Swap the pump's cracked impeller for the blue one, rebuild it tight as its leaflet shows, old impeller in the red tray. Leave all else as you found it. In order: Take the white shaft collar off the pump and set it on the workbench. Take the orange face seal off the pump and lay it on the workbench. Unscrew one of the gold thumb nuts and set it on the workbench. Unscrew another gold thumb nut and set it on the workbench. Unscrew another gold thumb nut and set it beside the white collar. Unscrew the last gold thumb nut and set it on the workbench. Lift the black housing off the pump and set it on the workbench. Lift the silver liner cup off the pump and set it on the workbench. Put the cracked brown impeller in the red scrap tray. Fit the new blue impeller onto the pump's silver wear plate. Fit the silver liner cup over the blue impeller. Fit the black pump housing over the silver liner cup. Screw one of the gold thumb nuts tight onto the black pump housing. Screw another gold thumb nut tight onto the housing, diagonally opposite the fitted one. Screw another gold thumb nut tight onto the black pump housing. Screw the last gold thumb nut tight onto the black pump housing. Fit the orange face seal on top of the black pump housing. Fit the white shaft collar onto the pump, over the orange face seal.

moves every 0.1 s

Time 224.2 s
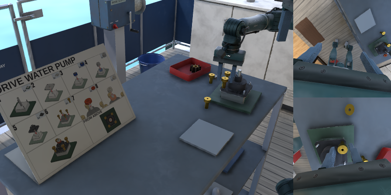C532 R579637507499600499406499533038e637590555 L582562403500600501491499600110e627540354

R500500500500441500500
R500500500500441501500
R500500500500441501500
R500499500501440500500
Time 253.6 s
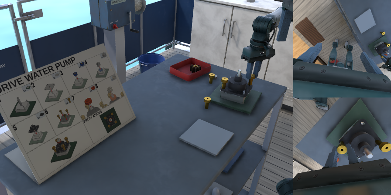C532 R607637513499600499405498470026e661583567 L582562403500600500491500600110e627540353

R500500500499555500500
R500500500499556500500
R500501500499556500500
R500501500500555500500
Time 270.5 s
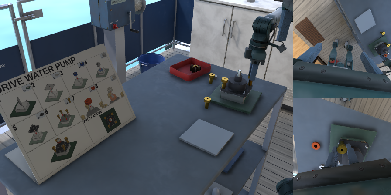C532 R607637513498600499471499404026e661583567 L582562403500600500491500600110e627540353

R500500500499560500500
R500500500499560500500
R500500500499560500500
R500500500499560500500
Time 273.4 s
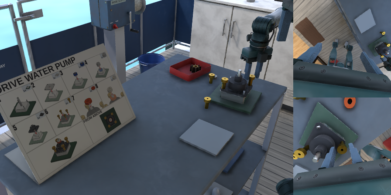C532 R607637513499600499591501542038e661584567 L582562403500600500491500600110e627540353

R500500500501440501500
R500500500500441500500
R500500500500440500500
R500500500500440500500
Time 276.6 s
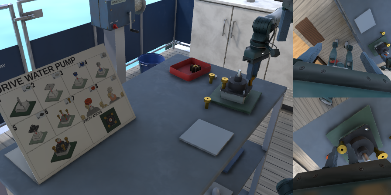C532 R607637513498600500415499448026e661584567 L582562403500600500491499600110e627540353

R500501499499554500500
R500501499499553500500
R500501499499553500500
R500501500499554500500
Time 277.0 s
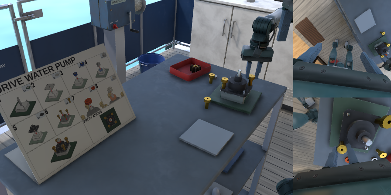C532 R607637513499600500403499525026e661584567 L582562403500600500491500600110e627540353

R500501500499554501500e502496501
R499501500499553501500
R499501500499553500500
R499501500500553500500
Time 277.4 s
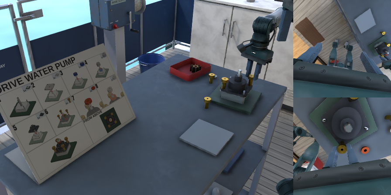C532 R607637513498600499451500587026e661583567 L582561403500600501491499600110e627540353

R499501500500554500500
R499501500499552500500
R499501500499545500500
R499501500499538500500
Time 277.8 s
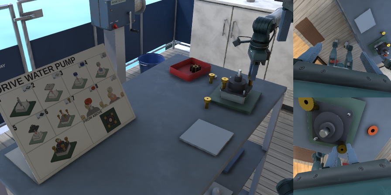C532 R607637513499600500520501598026e661584567 L582562403500600501491499600110e627540353

R499501500500535500500
R499501500500534500500
R499501500499533500500
R499501500499534500500
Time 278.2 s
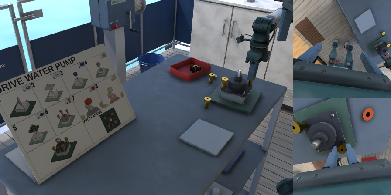C532 R607637513499600499565501576026e661584567 L582562403500600501491499600110e627540353

R499501500500534500500
R499501500500532500500
R500500500500489500500
hold
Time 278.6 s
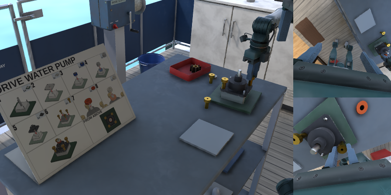C532 R607637513499600500573501568026e661584567 L582562403500600500491500600110e627540353

hold
hold
hold
R500500500500499500512
hold
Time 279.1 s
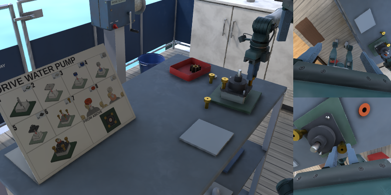C532 R607637513499600500572501569030e661584567 L582562403500600500491500600110e627540353

hold
hold
R500494500500498500500
R499482500500495500500
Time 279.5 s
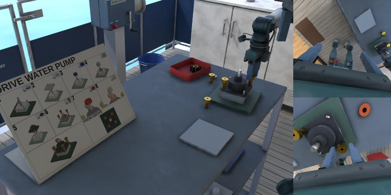C532 R607636513499600499571501570038e661584567 L582562403500600500491500600110e627540353

R492473497500485500500
R478470489500468500500
R462475482500456500500
R450485476500452500500e445515471
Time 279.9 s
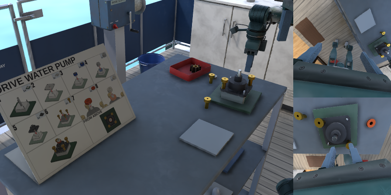C532 R598625509499600499536501593038e649589562 L582561403500600500491500600110e627540353

R445495473500452500500e447504468
R443502473501452500500e451495466
R443511474501452501500e457496465
R446522475500452501500
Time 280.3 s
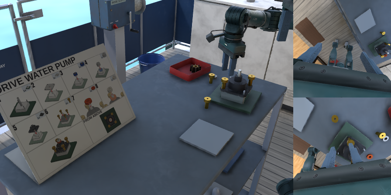C532 R574625497500600500465501594038e627589547 L582562403500600500491500600110e627540353

R455532479500452501500
R470540487500452501500
R484540494500459501500
R493532498500475501500
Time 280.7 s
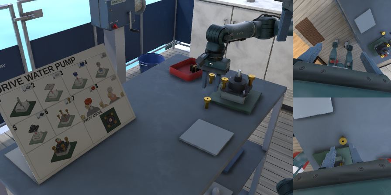C532 R560640491500600500414501551038e619593537 L582562403500600500491500600110e627540353

R498520500500489501500
R500509501
hold
hold
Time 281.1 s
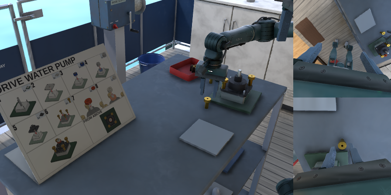C532 R560645491500600500409500542038e619595537 L582562403500600500491500600110e627540353

hold
R500508500
R500516500
R500516500
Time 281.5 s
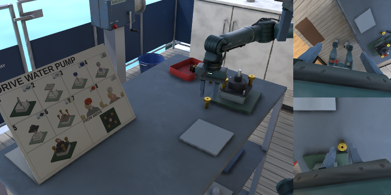C532 R560648491499600500409500542038e620596537 L582562403500600500491499600110e627540353

R500510500
R500505500
hold
hold
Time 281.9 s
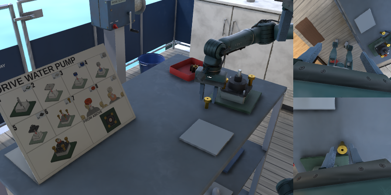C532 R560651491499600500409500542038e620597536 L582562403500600500491499600110e627540353

R500500500500500500462
hold
hold
hold
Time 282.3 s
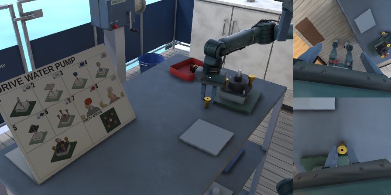C532 R560651491499600500409500542027e620597536 L582562403500600500491500600110e627540353

hold
hold
R500487500500488500500
R501473500500475500500
R504465500500463500500
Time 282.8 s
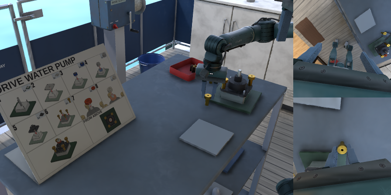C532 R560646491499600500403499525026e620595537 L582562403500600500491500600110e627540353

R509464501500454499500
R514466502500449499500
R520470502500448499500
R526475503500448499500
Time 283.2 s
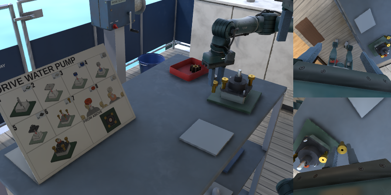C532 R566631491499600500412499453026e622588541 L582562403500600501491499600110e627540353

R530480504500449499500
R534486505500448499500
R536491505500448499500
R537495505500448499500
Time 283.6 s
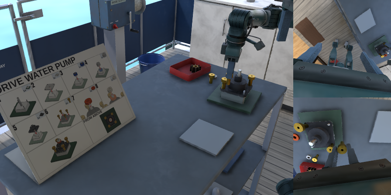C532 R580624493499600500470499405026e629585549 L582562403500600501491499600110e627540353

R537499505500449499500
R534506504500448499500
R529512504500451499500
R517516502500468499500
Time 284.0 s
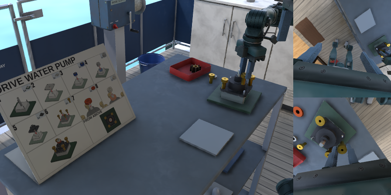C532 R594626495499600500544500410026e637585556 L582562403500600501491499600110e627540353

R506516501500487499500
R500510500
R500503500500499500500
hold
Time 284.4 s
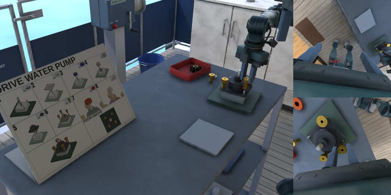C532 R596631496500600500554500416026e639587557 L582562403500600500491500600110e627540353

hold
hold
R500501500499501501500
R501502500
R501504500500500501500
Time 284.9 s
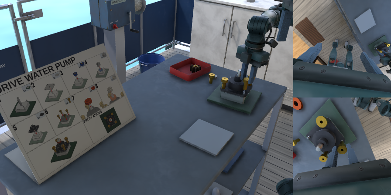C532 R596631495499600499554500416026e640587557 L582562403500600500491500600110e627540353

R500505500
R500505500
R500504500
R500504500
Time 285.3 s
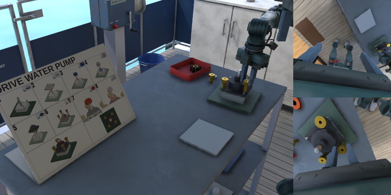C532 R596634495498600499554500416026e640587557 L582562403500600500491500600110e627540353

R500505500
R500505500
R500504500
R500504500
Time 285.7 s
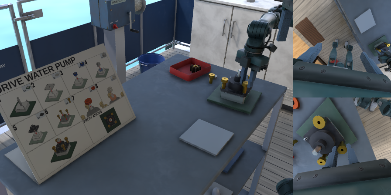C532 R596636495498600499554500416026e640588557 L582562403500600500491500600110e627540353

R500505500
R500505500
R500500500
hold
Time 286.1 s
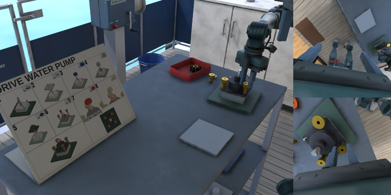C532 R596636495498600499554500416026e640588557 L582562403500600501491499600110e627540353

hold
hold
hold
hold
R500500500499525500500
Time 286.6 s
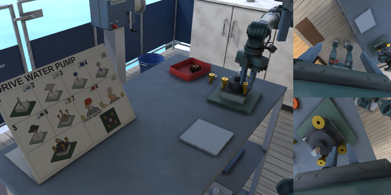C532 R596636495498600499554500416026e640588557 L582562403500600500491499600110e627540353

R500500500499550500500
R500500500499559500500
R500500500499559500500
R500500500499560500500
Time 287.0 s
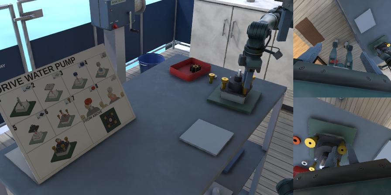C532 R596636495498600500477499403026e640589557 L582562403500600501491499600110e627540353

R500500500498559500500
R500500500498560501500
R500500500499560501500e501499501
R500500501499559500500
